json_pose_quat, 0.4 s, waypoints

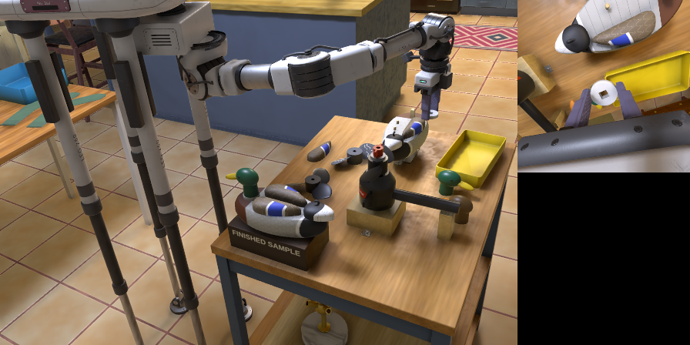R 817 113 1017, 0 -1 -100, 41 91 -1, 39. Base. Camera 804 -1153 1635, -31 79 -53, 95 30 -11
{"arm": {"position": [0.817, 0.113, 1.017], "rotation": [0.001, 0.209, 0.978, -0.004], "gripper": 0.039}, "base": [0.000, 0.000, 0.000]}

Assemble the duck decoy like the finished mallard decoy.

{"arm": {"position": [0.782, 0.249, 1.018], "rotation": [0.001, 0.223, 0.975, -0.005], "gripper": 0.030}}
